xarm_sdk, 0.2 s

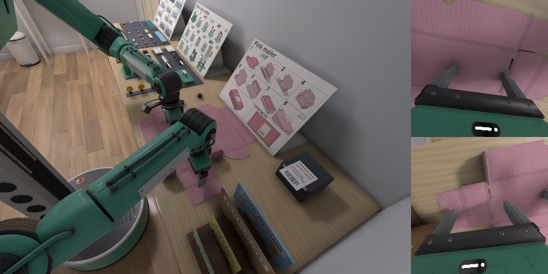R 522 -296 45, -1 8 -100, -13 99 9, 104. L 501 -68 15, 0 0 -100, -13 99 0, 99. Base. Camera 421 -621 569, 26 63 -74, 94 -32 5
right.set_servo_cartesian([521.9, -296.3, 44.8, 175.1, -0.1, -172.2])
right.set_gripper_position(804)
left.set_servo_cartesian([501.4, -67.5, 14.7, 179.9, 0.2, -172.4])
left.set_gripper_position(767)
base.move(0.0, 0.0, 0.0)

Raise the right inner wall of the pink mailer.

right.set_servo_cartesian([536.6, -340.3, 28.8, 177.2, 0.2, -172.2])
left.set_servo_cartesian([502.2, -66.9, -1.1, 179.4, 0.4, -172.3])
left.set_gripper_position(773)
base.move(0.0, 0.1, 0.0)
